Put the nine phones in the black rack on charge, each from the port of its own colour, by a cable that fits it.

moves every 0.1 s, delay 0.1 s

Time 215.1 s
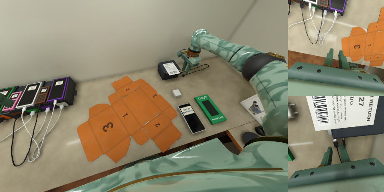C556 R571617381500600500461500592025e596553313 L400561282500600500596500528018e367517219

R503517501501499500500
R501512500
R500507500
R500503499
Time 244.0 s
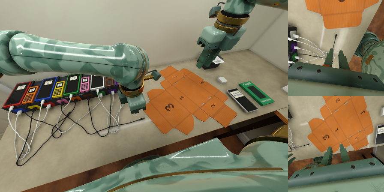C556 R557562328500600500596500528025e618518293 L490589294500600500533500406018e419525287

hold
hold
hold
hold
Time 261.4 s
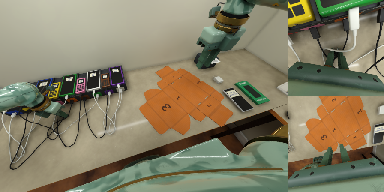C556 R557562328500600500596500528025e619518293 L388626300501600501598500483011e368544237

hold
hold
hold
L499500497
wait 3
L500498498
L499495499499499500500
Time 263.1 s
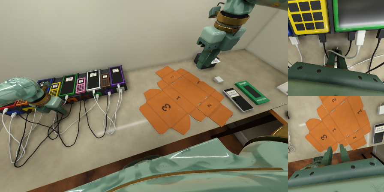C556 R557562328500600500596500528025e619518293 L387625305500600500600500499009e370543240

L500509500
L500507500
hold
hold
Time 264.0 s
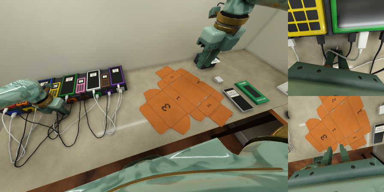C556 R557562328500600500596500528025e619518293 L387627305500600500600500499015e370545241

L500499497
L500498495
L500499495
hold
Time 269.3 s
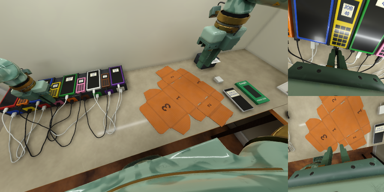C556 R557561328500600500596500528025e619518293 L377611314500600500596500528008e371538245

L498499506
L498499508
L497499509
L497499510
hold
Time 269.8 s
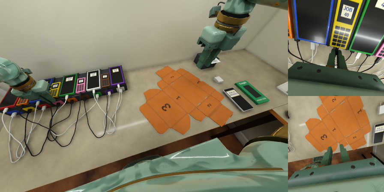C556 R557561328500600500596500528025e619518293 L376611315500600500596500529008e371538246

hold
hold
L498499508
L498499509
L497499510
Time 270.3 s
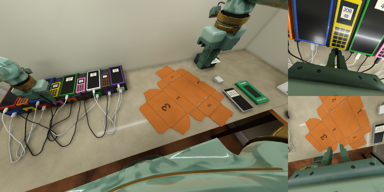C556 R557561328500600500596500528025e619518293 L376611315500600500596500528008e372538247

L497499511
hold
hold
L498499508
L499499505
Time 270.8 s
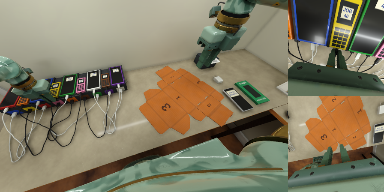C556 R557561328500600500596500528025e619518293 L376611316501600499596500528008e372538248

L500499502
L501499500
L501499500
hold
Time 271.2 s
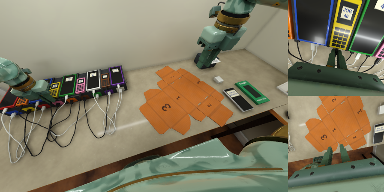C556 R557561328500600500596500528025e619518293 L376611314500600501596500529008e371538245

hold
L500499500501500500510
hold
hold
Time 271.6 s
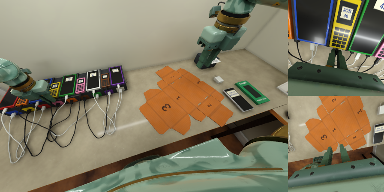C556 R557561328500600500596500528025e619518293 L376611314500600502596500529018e371538244

hold
hold
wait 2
L501495499
L501488497
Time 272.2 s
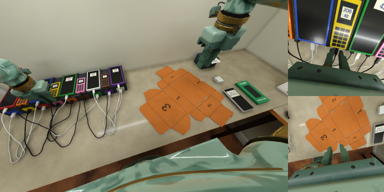C556 R557561328500600500596500528025e619518293 L376611314500600502596500529018e371538244

L502478494
L504469489499500500500
L509461481498500500500
L514457474
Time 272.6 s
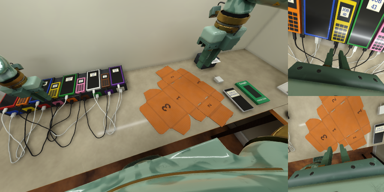C556 R557561328500600500596500528025e619518293 L378601311500600501596500529018e370535241

L520455468498500499500
L525454464
L527455463
Re500500500 L528455462e498481475
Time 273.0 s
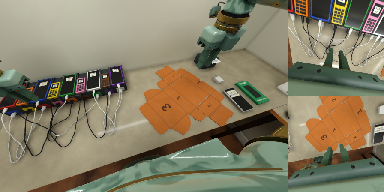C556 R557561328500600500596500528025e619518293 L386582298500600501596500529018e367527231

L527457463
L525460466
L519469474
L513479483
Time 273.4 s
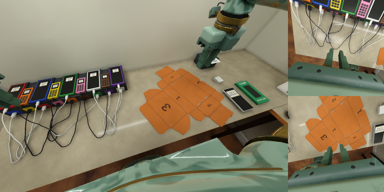C556 R557562328500600500596500528025e619518293 L397565285500600501596500529018e366521221

L506490491
hold
hold
hold
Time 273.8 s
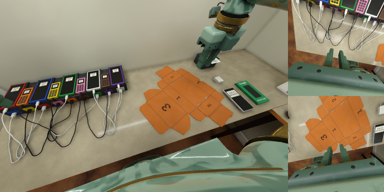C556 R557562328500600500596500528025e619518293 L399562282500600500596500529018e366519219

hold
hold
hold
hold
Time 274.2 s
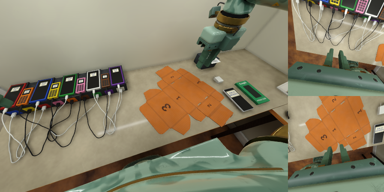C556 R557562328500600500596500528025e619518293 L399562282500600500596500528018e366519219

hold
hold
hold
hold
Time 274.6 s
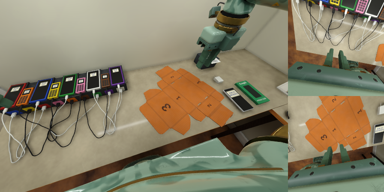C556 R557562328500600500596500528025e619518293 L399562282500600500596500528018e366519219

done
